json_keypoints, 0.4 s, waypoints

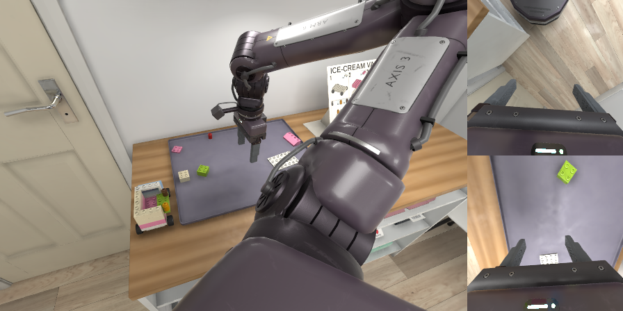R 274 -524 117, 1 0 -100, 76 -65 0, 76. L 504 89 140, 0 0 -100, 0 100 0, 110. Base. Head -63 43. Camera 92 -76 545, 33 -65 -69, -89 -45 0
{"right": {"points": [273.4, -524.8, 237.3, 237.6, -493.6, 117.2, 310.4, -555.4, 117.4]}, "left": {"points": [503.9, 89.2, 260.0, 503.6, 154.4, 140.1, 503.7, 24.4, 139.9]}, "base": [0.0, 0.0, 0.000], "head": [-1.098, 0.752]}

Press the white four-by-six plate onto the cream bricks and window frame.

{"right": {"points": [180.5, -638.2, 183.4, 142.7, -609.2, 63.4, 218.3, -667.6, 63.4]}, "left": {"points": [503.7, 89.3, 260.0, 503.6, 154.4, 140.0, 503.6, 24.4, 139.9]}, "base": [-0.1, 0.0, 0.000]}
